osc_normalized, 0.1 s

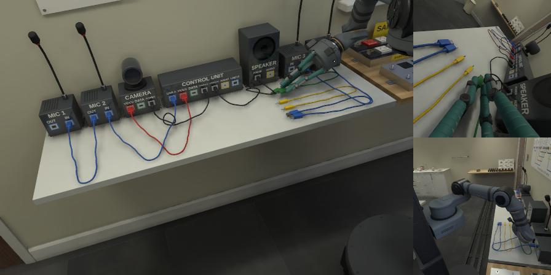R 523 -198 800, 64 61 -46, 32 33 89, 20. Base. Camera 338 789 1389, 37 -69 -63, -91 -39 -11

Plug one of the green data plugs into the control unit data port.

[0.074, 0.102, 0.047, 0.004, -0.005, -0.048, 0.86, 0.000, 0.000, 0.000]
